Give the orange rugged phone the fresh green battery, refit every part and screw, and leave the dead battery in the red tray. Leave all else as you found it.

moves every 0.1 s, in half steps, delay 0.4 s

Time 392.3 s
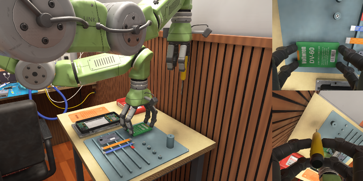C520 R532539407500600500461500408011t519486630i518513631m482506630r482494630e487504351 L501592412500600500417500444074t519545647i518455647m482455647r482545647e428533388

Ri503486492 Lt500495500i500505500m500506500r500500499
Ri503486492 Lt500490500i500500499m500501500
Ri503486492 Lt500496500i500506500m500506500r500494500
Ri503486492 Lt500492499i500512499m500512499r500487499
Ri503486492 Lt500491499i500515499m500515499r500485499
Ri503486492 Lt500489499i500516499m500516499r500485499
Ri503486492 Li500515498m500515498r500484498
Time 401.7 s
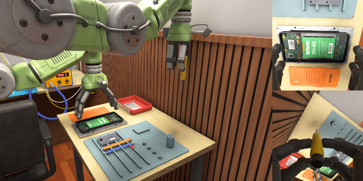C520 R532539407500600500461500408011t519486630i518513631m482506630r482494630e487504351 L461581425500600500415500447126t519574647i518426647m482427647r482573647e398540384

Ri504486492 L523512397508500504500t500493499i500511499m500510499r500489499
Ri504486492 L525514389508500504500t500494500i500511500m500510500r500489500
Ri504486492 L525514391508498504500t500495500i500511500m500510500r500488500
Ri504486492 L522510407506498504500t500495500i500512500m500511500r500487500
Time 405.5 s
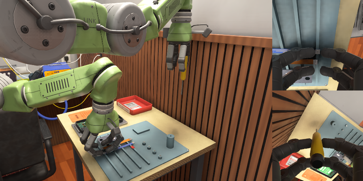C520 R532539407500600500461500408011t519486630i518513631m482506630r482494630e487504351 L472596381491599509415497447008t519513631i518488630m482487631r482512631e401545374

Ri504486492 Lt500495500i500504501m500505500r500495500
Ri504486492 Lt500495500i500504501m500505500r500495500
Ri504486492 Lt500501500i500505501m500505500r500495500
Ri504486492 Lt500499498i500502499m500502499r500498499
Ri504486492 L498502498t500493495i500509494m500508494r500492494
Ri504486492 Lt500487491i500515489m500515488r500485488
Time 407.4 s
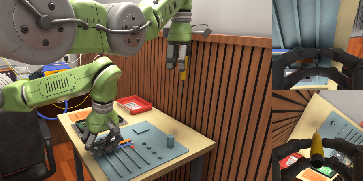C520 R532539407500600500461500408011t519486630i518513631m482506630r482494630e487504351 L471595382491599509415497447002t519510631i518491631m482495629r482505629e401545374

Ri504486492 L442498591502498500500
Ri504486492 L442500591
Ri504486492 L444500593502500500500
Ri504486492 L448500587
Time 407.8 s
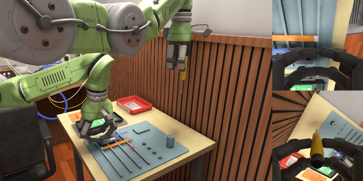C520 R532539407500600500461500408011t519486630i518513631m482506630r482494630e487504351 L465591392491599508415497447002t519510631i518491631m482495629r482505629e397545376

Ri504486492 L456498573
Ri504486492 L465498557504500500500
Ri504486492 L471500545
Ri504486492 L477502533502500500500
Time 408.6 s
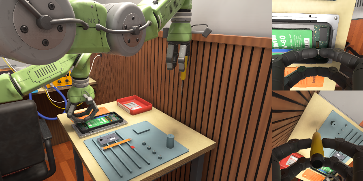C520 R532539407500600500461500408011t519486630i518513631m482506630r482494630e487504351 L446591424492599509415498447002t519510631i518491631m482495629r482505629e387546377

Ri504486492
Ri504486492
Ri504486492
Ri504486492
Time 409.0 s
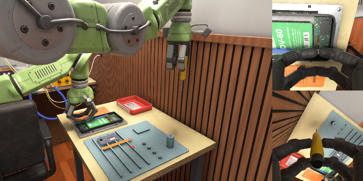C520 R532539407500600500461500408011t519486630i518513631m482506630r482494630e487504351 L445593426492599509415498447002t519510631i518491631m482495629r482505629e387546377

Ri504486492
Ri504486492
Ri504486492 L500500498
Ri504486492 L500504498496500500500
Ri504486492 L500506498494500502500
Ri504486492 L500506500
Ri504486492 L500504500
Ri504486492
Ri504486492
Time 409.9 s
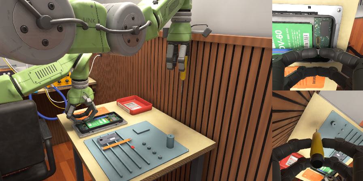C520 R532539407500600500461500408011t519486630i518513631m482506630r482494630e487504351 L445594425492599508415497447002t519510631i518491631m482495629r482505629e387546377

Ri504486492
Ri504486492
Ri504486492 Lt500490494i500514491m500511493r500488493
Ri504486492 Lt500498499i500504499m500503499r500497499
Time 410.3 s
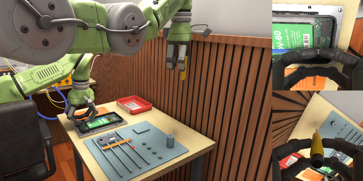C520 R532539407500600500461500408011t519486630i518513631m482506630r482494630e487504351 L445595425491599507415496447002t519510631i518491631m482495629r482505629e388546378

Ri504486492 Lt500501500i500499500m500499500r500501500
Ri504486492 Lt500502500i500498500m500499500
Ri504486492 Lt500503499i500497499m500499499r500502499
Ri504486492 Lt500503500i500496500m500496500r500505500
Ri504486492 Lt500502499m500495500
Ri504486492 Lm500496501r500504501
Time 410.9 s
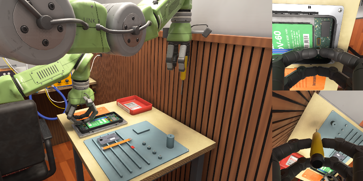C520 R532539407500600500461500408011t519486630i518513631m482506630r482494630e487504351 L445595425491599507415496447002t519510632i518492631m482494630r482506630e388546378

Ri504486492 L500494498
Ri504486492 L500476498t500499500m500499501
Ri504486492 L504462488
Ri504486492 L521464463502500498500
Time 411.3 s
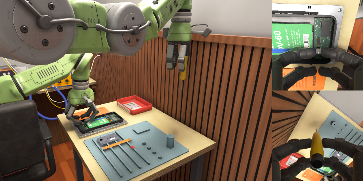C520 R532539407500600500461500408011t519486630i518513631m482506630r482494630e487504351 L445595425491599507416496447009t519513631i518488631m482490629r482510630e388546378

Ri504486492 L538474435
Ri504486492 L548486415502500498500
Ri504486492 L552494405502500498500
Ri504486492 L554498403502500498500
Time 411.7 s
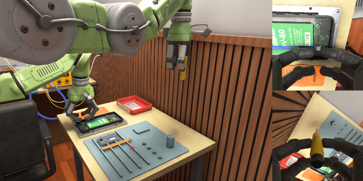C520 R532539407500600500461500408011t519486630i518513631m482506630r482494630e487504351 L446589424491599507416496447009t519512631i518487631m482488630r482512630e388545378

Ri504486492 L552500409502500498500
Ri504486492 L544500423
Ri504486492 L536500437
Ri504486492 L527500451
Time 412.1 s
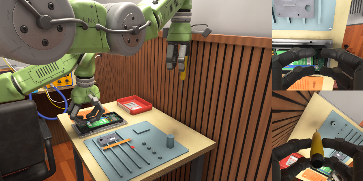C520 R532539407500600500461500408011t519486630i518513631m482506630r482494630e487504351 L455587409492599509415499447009t519512631i518487631m482488630r482512630e390545377

Ri504486492 L521500463
Ri504486492 L511508478
Ri504486492 L504512490
Ri504486492
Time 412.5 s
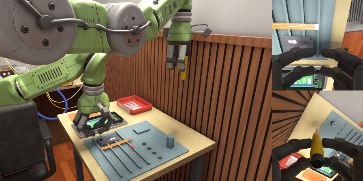C520 R532539407500600500461500408011t519486630i518513631m482506630r482494630e487504351 L465587392493599511415500447009t519512631i518487631m482488630r482512630e395545376

Ri504486492 L498500500500500498500
Ri504486492
Ri504486492
Ri504486492
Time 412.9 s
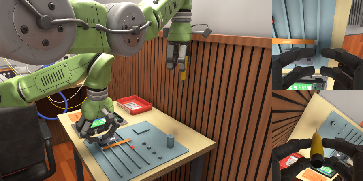C520 R532539407500600500461500408011t519486630i518513631m482506630r482494630e487504351 L468589387493599510415499447009t519512631i518487631m482488630r482512630e398545375

Ri504486492
Ri504486492
Ri504486492
Ri504486492 L500504498
Ri504486492 L502522498498500504500
Ri504486492 L504534500496500506500
Ri504486492 L504530500
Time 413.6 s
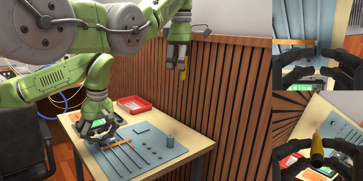C520 R532539407500600500461500408011t519486630i518513631m482506630r482494630e487504351 L468589387494599510415500447009t519512631i518487631m482488630r482512630e397545375

Ri504486492 L502518500
Ri504486492 L500510498500500500500
Ri504486492 L498508498
Ri504486492
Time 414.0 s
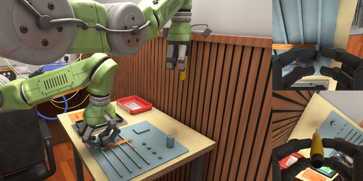C520 R532539407500600500461500408011t519486630i518513631m482506630r482494630e487504351 L469594387491599509415497447009t519512631i518487631m482488630r482512630e399546375

Ri505486492
Ri505486492
Ri505486492
Ri505486492 Lt500496500i500503501m500504500r500496500
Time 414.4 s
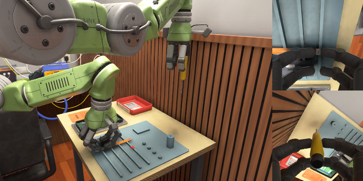C520 R532539407500600500461500408011t519486630i518513631m482506630r482494630e487504351 L469596387490599508415496447008t519512631i518488630m482488630r482512630e399546375

Ri505486492 Lt500495500i500504501m500505500r500495500
Ri505486492 Lt500495500i500504501m500505500
Ri505486492 Lt500501499i500504500m500505500r500495500
Ri505486492 Lt500499498i500502499m500501499r500499499
Ri505486492 Lt500494495i500509494m500508494r500492494
Ri505486492 Lt500488492i500515490m500515489r500485489
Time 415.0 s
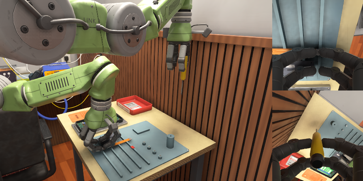C520 R532539407500600500461500408011t519486630i518513631m482506630r482494630e487504351 L469596387491599508415496447002t519509631i518491631m482492631r482508630e399547375

Ri505486492 Lt500485490i500518487m500517487r500483487
Ri505486492 Lm500517488r500483488
Ri505486492 Li500519487r500484489
Ri505486492 L498500500
Ri505486492
Ri505486492
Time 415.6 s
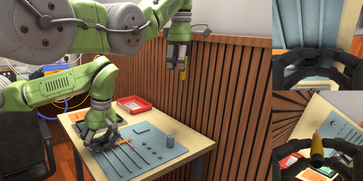C520 R532539407500600500461500408011t519486630i518513631m482506630r482494630e487504351 L469597387491599508415496447002t519510631i518491630m482495629r482505628e399547375

Ri505486492 L498498500
Ri505486492 L498492500
Ri505486492 L496482504
Ri505486492 L485472520
Ri505486492 L471472541
Ri505486492 L454482567
Ri505486492 L444494587502500500500
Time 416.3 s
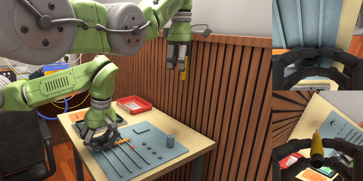C520 R532539407500600500461500408011t519486630i518513631m482506630r482494630e487504351 L469595387491599508415496447002t519509631i518491630m482495629r482505628e399546375

Ri505486492 L440500592
Ri505486492 L444500587
Ri505486492 L452498573502500500500
Ri505486492 L460500559e488494502
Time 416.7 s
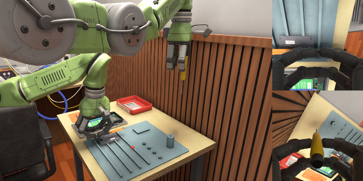C520 R532539407500600500461500408011t519486630i518513631m482506630r482494630e487504351 L462591398491599508415497447002t519509631i518491630m482495629r482505628e395546376

Ri505486492 L471500545
Ri505486492 L477502533
Ri505486492 L485508520
Ri505486492 L494512508
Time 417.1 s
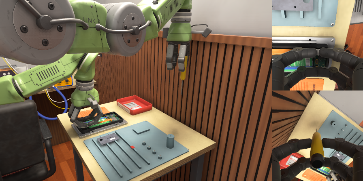C520 R532539407500600500461500408011t519486630i518513631m482506630r482494630e487504351 L451591415491599508415497447002t519509631i518491630m482495629r482505628e389546377

Ri505486492
Ri505486492
Ri505486492
Ri505486492
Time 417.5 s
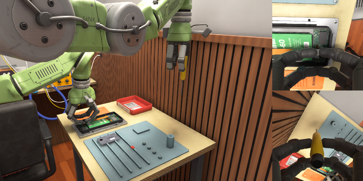C520 R532539407500600500461500408011t519486630i518513631m482506630r482494630e487504351 L447592422491599509415497447002t519509631i518491630m482495629r482505628e388546377

Ri505486492
Ri505486492
Ri505486492
Ri505486492
Ri505486492 L500500498
Ri505486492 L500504498500500502500
Ri505486492 L502506496498502502500
Ri505486492 L502506496
Ri505486492 L500504498
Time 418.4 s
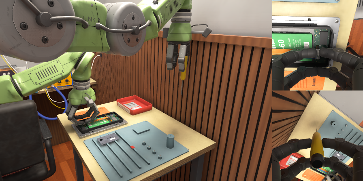C520 R532539407500600500461500408011t519486630i518513631m482506630r482494630e487504351 L447593422491599509415497447002t519509631i518491630m482495629r482505628e388546377

Ri505486492
Ri505486492
Ri505486492
Ri505486492
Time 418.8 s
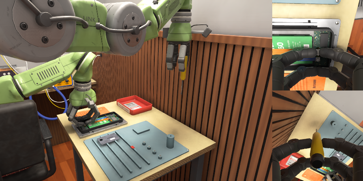C520 R532539407500600500461500408011t519486630i518513631m482506630r482494630e487504351 L447594421490599508415496447002t519509631i518491630m482495629r482505628e388546377

Ri505486492 Lt499491494i501514491m500511493r500489493
Ri505486492 Lt500498499i500504499m500503499r500497499
Ri505486492 Lt500501500i500499500m500499500r500501500
Ri505486492 Lt500502500i500498500m500499500
Ri505486492 Lt500503500i500497500m500498500r500502500
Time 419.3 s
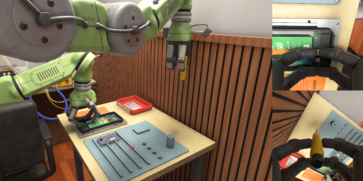C520 R532539407500600500461500408011t519486630i518513631m482506630r482494630e487504351 L447595421490599508415496447002t519509631i518491630m482495629r482505628e388546377

Ri505486492 Lt500503500i500496500m500496500r500504500
Ri505486492 Li500498500m500496500
Ri505486492
Ri505486492 L498496500
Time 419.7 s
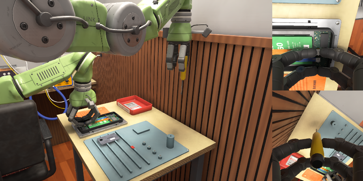C520 R532539407500600500461500408011t519486630i518513631m482506630r482494630e487504351 L447595421490599508415496447004t519511631i518490630m482493629r482507629e388546377

Ri505486492 L498486498
Ri505486492 L500478498m500499501r500501501
Ri505486492 L500484498
Ri505486492 Lm500499501r500501501
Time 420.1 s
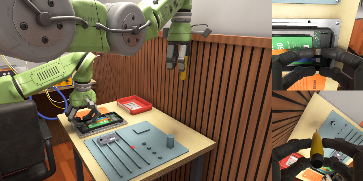C520 R532539407500600500461500408011t519486630i518513631m482506630r482494630e487504351 L447595421490599508415496447009t519513631i518488631m482489629r482511629e388546377

Ri505486492 L498500498r500501501
Ri505486492 Lt499499499
Ri505486492 L500496498500504500500t499495499i500504500m500504500r500497500
Ri505486492 L504488500500518500500t500494499i500505500m500505500r500495500
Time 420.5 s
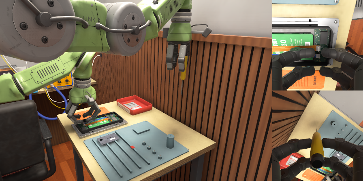C520 R532539407500600500461500408011t519486630i518513631m482506630r482494630e487504351 L448592421490599508415496447009t519513631i518488631m482488630r482511630e389545378

Ri505486492 L508482502498536498500t500495500i500505500m500505500
Ri505486492 L514488502496560498500t500496500i500505500m500505500r500495500
Ri505486492 L520496505494576496500t500497500i500504500r500496500
Ri505486492 L522500505494582496500t500500499i500503498m500503498r500497498
Ri505486492 L524500507494584498500t500498499i500504498m500504498r500496498
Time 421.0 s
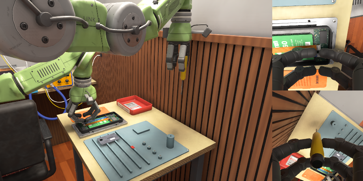C520 R532539407500600500461500408011t519486630i518513631m482506630r482494630e487504351 L448590422491599509411496455001t518508630i518491631m482492631r482509630e389545378

Ri505486492 L524500505492584500500
Ri505486492 L524500505492584500500i500504498m500504498
Ri505486492 L522500505494584500500t500498499
Ri505486492 L520500507494580500500
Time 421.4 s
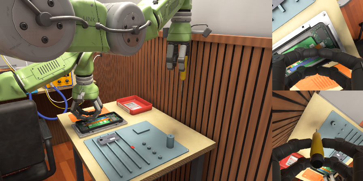C520 R532539407500600500461500408011t519486630i518513631m482506630r482494630e487504351 L453590423498600507400497509000t518507631i518494631m482494631r482506631e390544378

Ri505486492 L518498504494568502500
Ri505486492 L512500502496550502500
Ri505486492 L506498500500526500500i500503498m500503498
Ri505486492 Lt500499499r500497498
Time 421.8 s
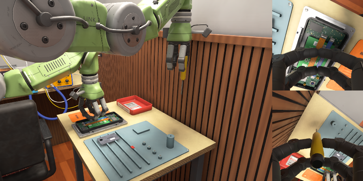C520 R532539407500600500461500408011t519486630i518513631m482506630r482494630e487504351 L458590424501600502424499565000t518506631i518494631m482494631r482506631e393543381

Ri505486492 L498498496500500500500
Ri505486492
Ri505486492
Ri505486492
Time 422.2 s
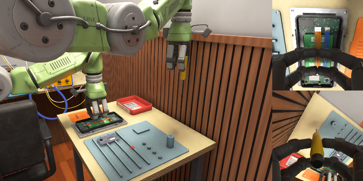C520 R532539407500600500461500408011t519486630i518513631m482506630r482494630e487504351 L460590425500600500447500585000t518507631i518494631m482494631r482506631e397541383

Ri505486492
Ri505486492
Ri505486492 L498504500m500502498r500498498
Ri505486492 L498522500
Ri505486492 L500532500t500499499
Ri505486492 L500522500
Ri505486492
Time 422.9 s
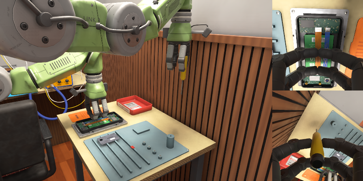C520 R532539407500600500461500408011t519486630i518513631m482506630r482494630e487504351 L460590425500600500447500585000t518507631i518494631m482494631r482506630e397541383

Ri505486492 L498504498i500502498r500498499
Ri505486492 L498508498
Ri505486492 L498512498
Ri505486492 L498518498t500497499i500504498m500504498r500496498
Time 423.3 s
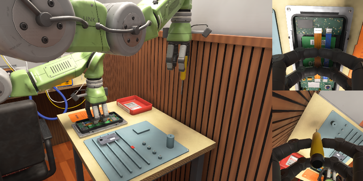C520 R532539407500600500461500408011t519486630i518513631m482506630r482494630e487504351 L461595425500600500447500585000t518507630i518494630m482494630r482507630e396542383

Ri505486492 L498524498t500496499i500506498m500506498r500494498
Ri505486492 L498528498m500506498r500494498
Ri505486492
Ri505486492 L496524498
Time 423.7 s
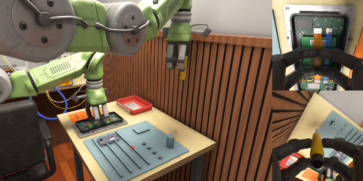C520 R532539407500600500461500408011t519486630i518513631m482506630r482494630e487504351 L461596425500600500447500585000t518507630i518494629m482494629r482507629e396543383

Ri505486492 L496512498
Ri505486492 L496500498
Ri505486492 L496488498i500506498m500507498r500493498
Ri505486492 L498480498
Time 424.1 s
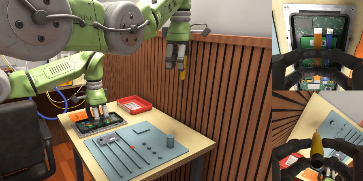C520 R532539406500600500461500408011t519486630i518513631m482506630r482494630e487504351 L461596425501600501447500585000t518506628i518495628m482494629r482506629e397543383

Ri505486492 L498482496t500496498
Ri505486492
Ri505486492
Ri505486492
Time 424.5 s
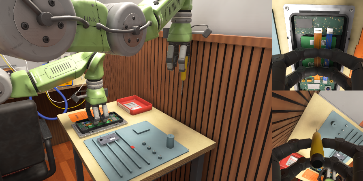C520 R533539407500600500461500408011t519486630i518513631m482506630r482494630e487504351 L461595425500600500447500585000t518506630i518495630m482494630r482506630e396543383

Ri505486492
Ri505486492
Ri505486492 L500500500t500497498m500506497r500494497
Ri505486492 Lt500499499i500502499m500503498r500497498
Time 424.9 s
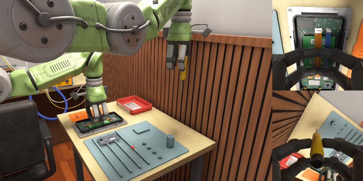C520 R532539407500600500461500408011t519486630i518513631m482506630r482494630e487504351 L460593425500600500447500585000t518506630i518495630m482494630r482506630e396542383

Ri505486492 Lr500498498
Ri505486492 Lt500499499m500502498
Ri505486492
Ri505486492 Lt500499499
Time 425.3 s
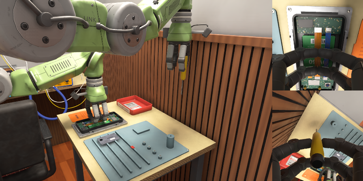C520 R532539407500600500461500408011t519486630i518513631m482506630r482494630e487504351 L461594425500600500447500585000t518506630i518495630m482494630r482506630e397542383

Ri505486492 L494500506
Ri505486492 L488500514
Ri505486492 L488504516
Ri505486492 L490508514r500498499
Ri505486492 L494506508
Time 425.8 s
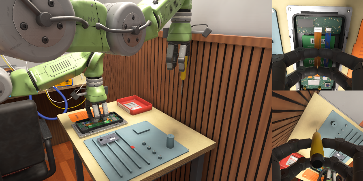C520 R532539407500600500461500408011t519486630i518513631m482506630r482494630e487504351 L461594425500600500447500585000t518507630i518494630m482494630r482506630e397542383

Ri505486492
Ri505486492 L498502498
Ri505486492 L498506498
Ri505486492 L500510498m500502499
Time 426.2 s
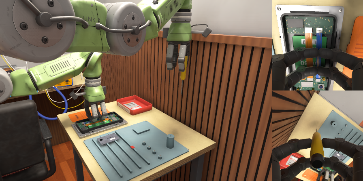C520 R532539407500600500461500408011t519486630i518513631m482506630r482494630e487504351 L458595429500600500447500585000t518507630i518494630m482494630r482507630e396542384

Ri505486492 L500516498m500503499
Ri505486492 L498524498t500496498i500505497m500506497r500494498
Ri505486492 L496530498
Ri505486492 L496532498i500506497
